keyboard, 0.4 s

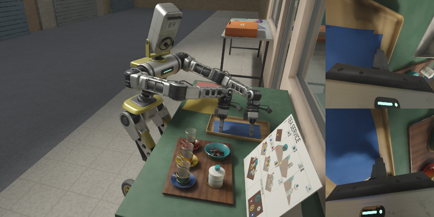R 317 734 1186, -9 94 -33, -29 -34 -89, 0. L 469 733 1137, -5 90 -43, -28 -42 -86, 0. Base. Camera 755, 0 45 89, 100 0 0

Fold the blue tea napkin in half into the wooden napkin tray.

R> d1 w5 L> d1 f1 w5
